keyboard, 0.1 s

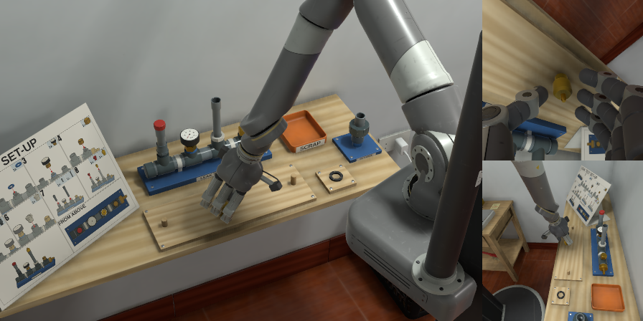R -54 1347 1288, -33 94 6, -48 -11 -87, 40, tips 0 -32 176, 30 30 178, 0 31 178, -30 31 178. Base. Camera 1395, -1 68 73, 100 1 0

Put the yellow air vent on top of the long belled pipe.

> f4
